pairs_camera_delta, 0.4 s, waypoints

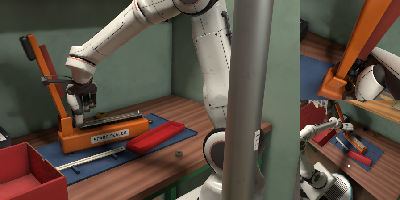R -263 87 1084, 1 94 33, -33 -31 89, 11, tips 24 43 155, 25 89 156, 9 62 105, -14 57 94, -31 56 85. Camera 507, -1 -95 -30

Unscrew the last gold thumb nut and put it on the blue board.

position x=+14 y=-3 z=+8 rotation rx=+0.2 ry=-0.7 rz=-0.1 grip=+1 thumb thumb_x=+0 thumb_y=+1 thumb_z=+0 index index_x=-1 index_y=+0 index_z=+0 middle middle_x=+0 middle_y=+0 middle_z=+0 ring ring_x=+0 ring_y=+0 ring_z=+0 little little_x=+0 little_y=+0 little_z=+0
